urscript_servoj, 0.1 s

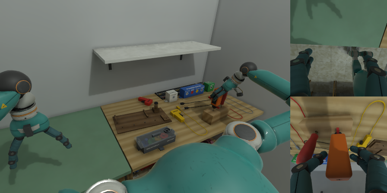R joints 133 135 -85 110 -74 75 88, 435 -535 177, 49 5 -87, -11 99 -1, 57, tips 0 -38 145, 12 36 146, -12 36 146. L joints 155 112 -86 121 -60 112 -43, 361 361 221, 0 0 -100, 0 -100 0, 126, tips 0 75 145, 12 -74 147, -12 -74 147. Torso joints 292. Base. Camera -94 239 617, 78 -41 -48, -46 -89 2
servoj([2.3196, 2.3531, -1.4809, 1.9116, -1.3002, 1.3110, 1.5407]) # right
rq_move(140) # right
set_thumb([0.000, -0.038, 0.145]) # right
set_index([0.012, 0.036, 0.146]) # right
set_middle([-0.012, 0.036, 0.146]) # right
servoj([2.7078, 1.9503, -1.5060, 2.1098, -1.0409, 1.9586, -0.7588]) # left
rq_move(0) # left
set_thumb([0.000, 0.075, 0.145]) # left
set_index([0.012, -0.074, 0.147]) # left
set_middle([-0.012, -0.074, 0.147]) # left
set_torso([0.292])
set_base([0.000, 0.000, 0.0000])

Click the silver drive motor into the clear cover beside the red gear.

servoj([2.3207, 2.3687, -1.4180, 1.9032, -1.2764, 1.3754, 1.5342]) # right
rq_move(139) # right
set_index([0.012, 0.037, 0.146]) # right
set_middle([-0.012, 0.037, 0.146]) # right
